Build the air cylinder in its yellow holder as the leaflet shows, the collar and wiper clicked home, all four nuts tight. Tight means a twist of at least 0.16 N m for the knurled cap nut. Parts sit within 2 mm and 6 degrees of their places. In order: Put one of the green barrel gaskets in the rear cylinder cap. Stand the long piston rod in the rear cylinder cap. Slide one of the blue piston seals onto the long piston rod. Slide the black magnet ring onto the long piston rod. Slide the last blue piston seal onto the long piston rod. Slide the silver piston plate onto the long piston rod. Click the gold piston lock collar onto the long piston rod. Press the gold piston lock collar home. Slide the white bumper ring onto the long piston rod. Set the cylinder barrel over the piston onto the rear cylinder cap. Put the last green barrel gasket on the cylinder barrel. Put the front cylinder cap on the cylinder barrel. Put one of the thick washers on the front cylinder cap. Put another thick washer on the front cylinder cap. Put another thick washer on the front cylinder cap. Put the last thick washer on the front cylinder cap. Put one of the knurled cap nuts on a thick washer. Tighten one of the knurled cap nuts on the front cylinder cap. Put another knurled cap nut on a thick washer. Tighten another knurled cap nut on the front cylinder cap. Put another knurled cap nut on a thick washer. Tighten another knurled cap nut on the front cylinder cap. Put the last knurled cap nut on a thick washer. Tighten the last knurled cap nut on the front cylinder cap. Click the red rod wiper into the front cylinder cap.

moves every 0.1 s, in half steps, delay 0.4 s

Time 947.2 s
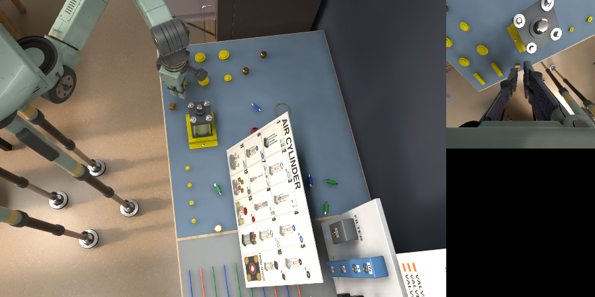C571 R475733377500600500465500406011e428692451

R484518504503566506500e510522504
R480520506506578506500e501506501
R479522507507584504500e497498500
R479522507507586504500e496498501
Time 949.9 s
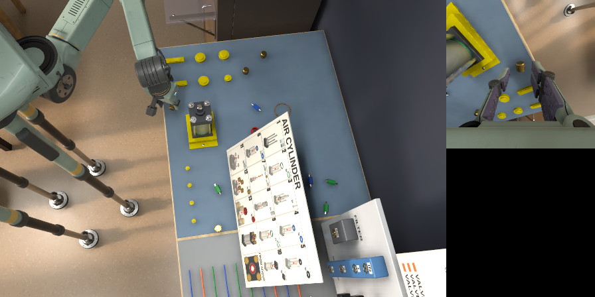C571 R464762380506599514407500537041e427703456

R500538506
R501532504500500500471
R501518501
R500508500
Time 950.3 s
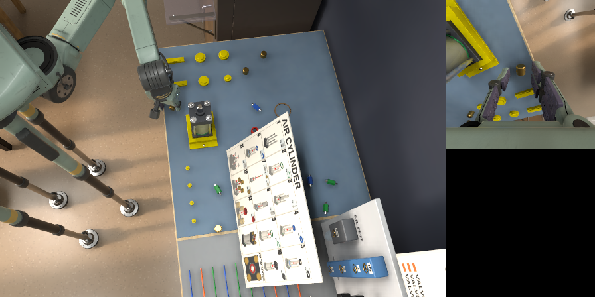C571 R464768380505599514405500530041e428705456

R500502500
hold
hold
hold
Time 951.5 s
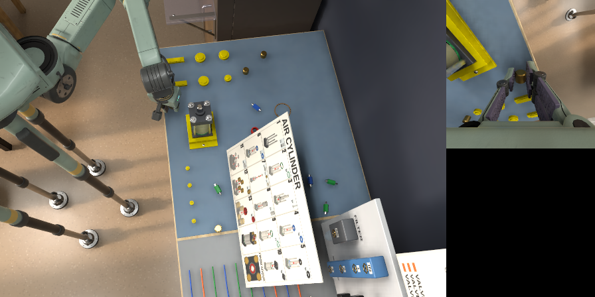C571 R464768381504599513404500529020e426705457

R499502501465482504500
R499500504465480504500
R499500504466480503500
R500502503465480502500
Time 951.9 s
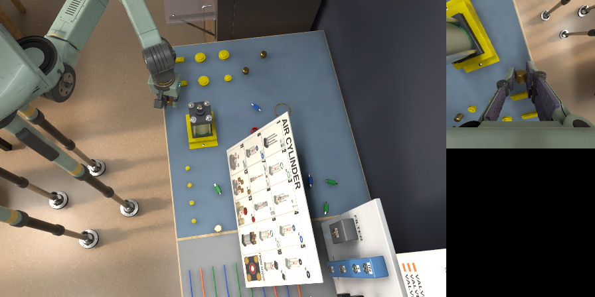C571 R464764382499600494401500517020e417713463

R499502501466480500500
R500500503466480500500
R500500503466482497500
R500500503465480496500
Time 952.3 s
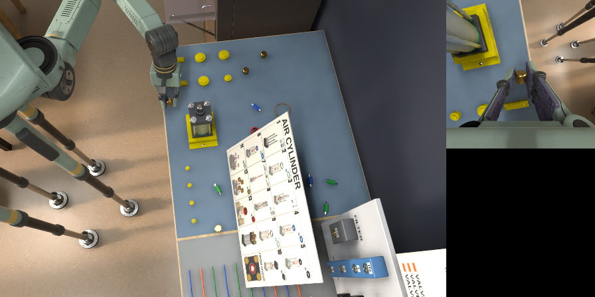C571 R464764382499595469400500503020e404726468

R499500504465480496500
R499500504466480495500
R501500504467480493500
R501500504466480492500
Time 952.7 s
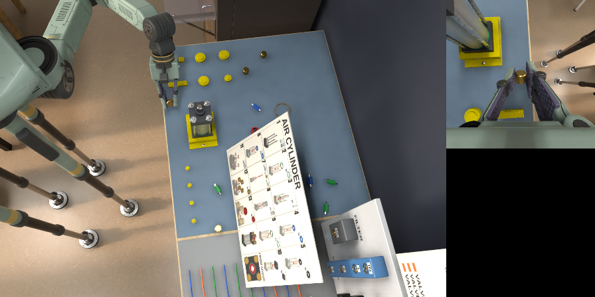C571 R464764383506584446401500489020e390741469

R501500504467482490500
R500498506466480489500
R499498504469480489500
R501500504470482487500
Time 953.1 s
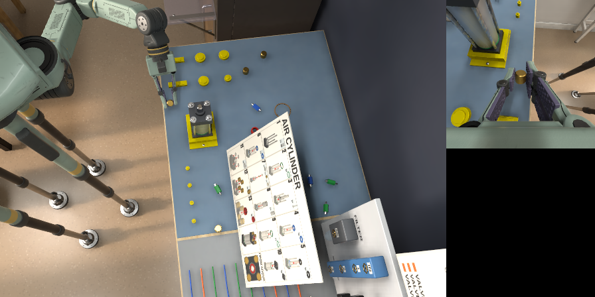C571 R464764384519568429403500474020e375757464

R501506504470482487500
R500520503479488490500
R499530501490494496500
R500524500499498499500
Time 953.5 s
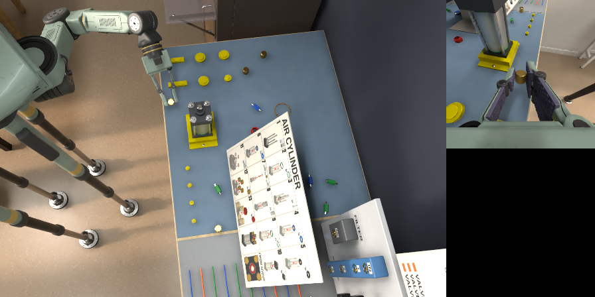C571 R464764385537544418409500459020e361774453

hold
R500502500
hold
hold
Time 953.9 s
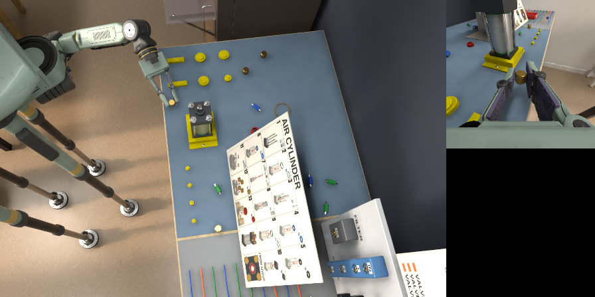C571 R464768385544534417412500453020e354783443

hold
R500506500
R500512500
R500514500
R500512503499500501521e497510489
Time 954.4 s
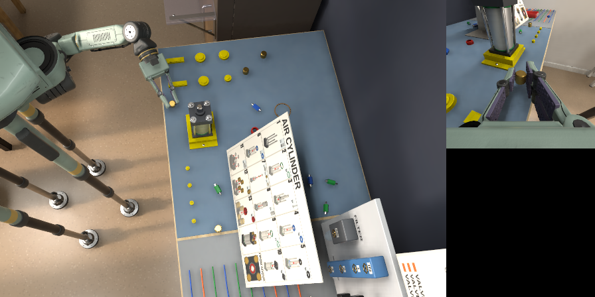C571 R464769385544534417412500453020e354783443

R499508501
R500504500500500500500
hold
hold
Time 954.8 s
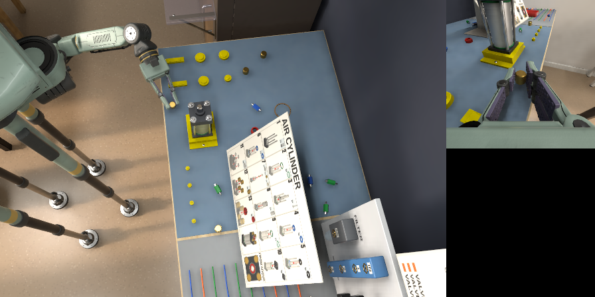C571 R464771385544534417412500453021e353784442

hold
hold
hold
R500482500
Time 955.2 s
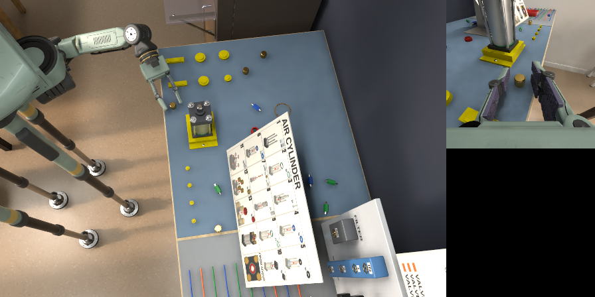C571 R464772385544534417412500453041e353785441

R500462500
R500444500
R500438500501500501495
R500458497511502506500
R501484496523502511500
R501498496530502515500
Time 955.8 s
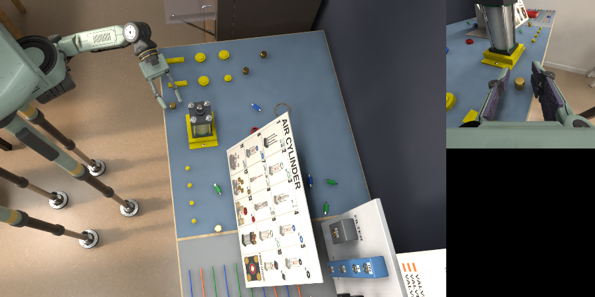C571 R464767385544534417412500453041e355782445

R500500497531502517500
R501500499533502515500
R501500499533504515500
R503500497533504515500
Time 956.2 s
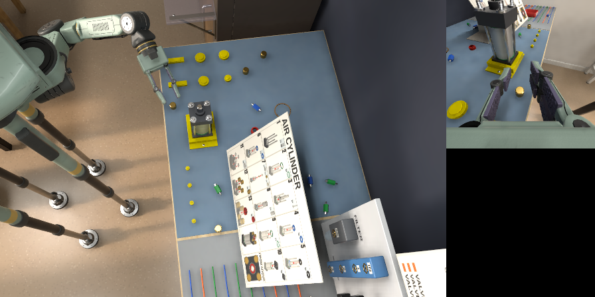C571 R464759385541546421411500454036e362769456

R501500499533502515500
R501500499533502515500
R500498497533502515500
R500498497531502514500
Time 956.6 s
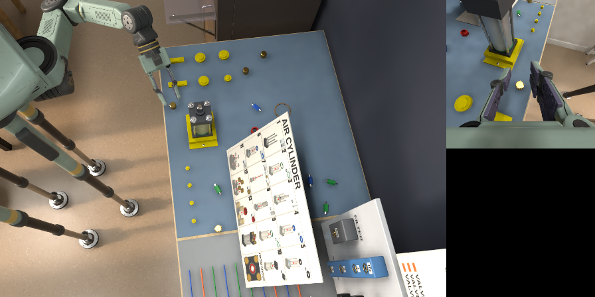C571 R464759384531570436410500456036e373750466

R501498499533504515500
R501500499533504515500
R501500499534502514500
R501498499534502514500
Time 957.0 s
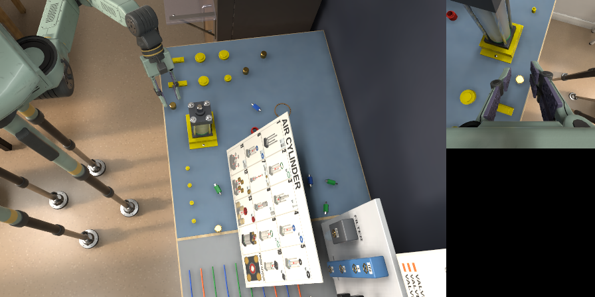C571 R464759384521586454409500458036e387730470

R501498499534504514500
R501498499534504514500
R500500497530502513500
R499508499524502510500
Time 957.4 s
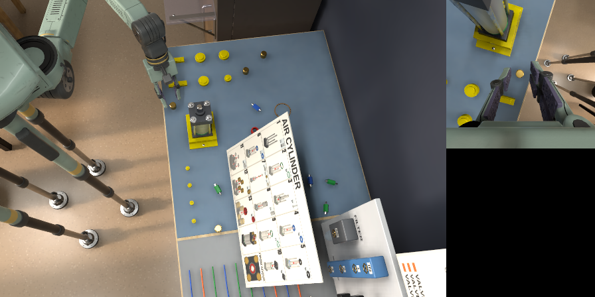C571 R465759384512596473409500459036e401712468

R500518500514502506500
R501516501506500503500
hold
hold
